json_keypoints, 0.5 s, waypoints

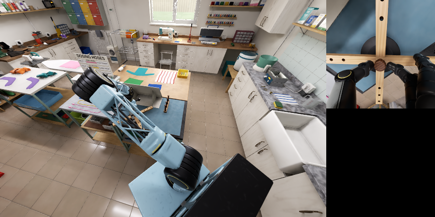R 765 -43 106, 1 -1 -100, -100 9 -1, 35, tips 0 -31 177, 30 96 176, 0 27 178, -30 106 172. Base. Camera 4 155 947, 54 -41 -73, -61 -79 0
{"arm": {"points": [763.6, -42.2, 226.3, 792.1, -45.5, 106.7, 737.6, -40.4, 106.1], "thumb": [0.0, -30.6, 176.6], "index": [30.3, 96.3, 175.8], "middle": [0.0, 27.4, 178.3], "ring": [-30.3, 105.9, 171.7]}, "base": [0.0, 0.0, 0.000]}

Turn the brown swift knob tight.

{"arm": {"points": [763.9, -43.9, 226.5, 785.6, -19.8, 106.6, 744.2, -68.0, 106.3], "thumb": [0.0, -34.9, 175.7], "index": [30.3, 123.5, 158.1], "middle": [0.0, 31.7, 177.5], "ring": [-30.3, 119.4, 161.8]}}
